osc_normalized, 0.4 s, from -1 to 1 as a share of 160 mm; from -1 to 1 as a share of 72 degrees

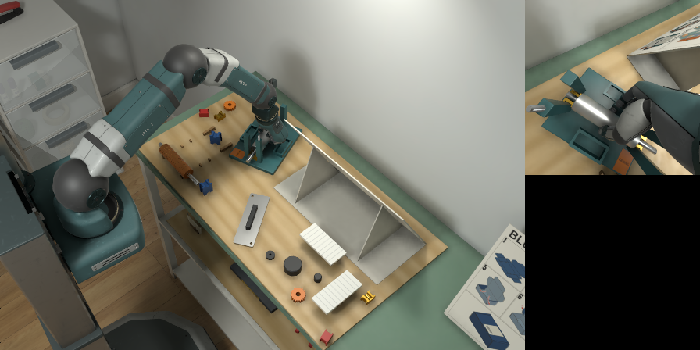R 643 178 55, -9 59 -80, 38 -72 -58, 16, tips 15 26 124, 15 69 125, 7 45 62. Base. Camera -35 -896 1467, 32 53 -78, 84 -55 -2

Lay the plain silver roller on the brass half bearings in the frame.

[0.004, -0.002, -0.008, 0.000, 0.000, 0.000, 0.93, -0.037, -0.270, 0.126, -0.043, 0.276, 0.145, 0.000, 0.000, 0.000, 0.000, 0.000, 0.000]
